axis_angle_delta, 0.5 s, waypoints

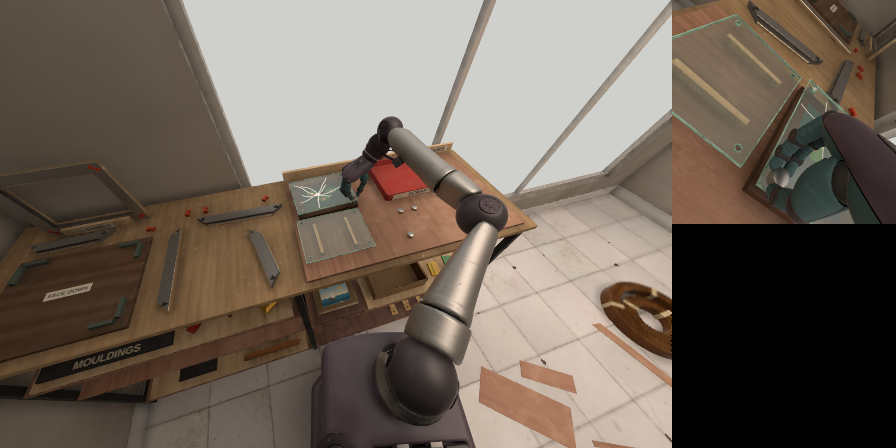R 603 58 68, 1 0 -100, -35 94 0, 12, tips 15 33 124, 24 59 125, 6 60 125, -10 43 56, -22 42 51. Base. Camera 21 149 613, 64 -3 -77, -5 -100 0

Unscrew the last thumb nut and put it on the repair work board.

position: -0.2 0.0 0.4; rotation: 0.01 0.04 -1.00 9.9; gripper: 3.2; thumb: 0.0 -1.1 0.0; index: 0.0 1.2 0.0; middle: -0.1 1.2 0.0; ring: 0.0 -0.1 0.2; little: 0.0 -0.2 0.3
base: 0.0 0.0 0.0
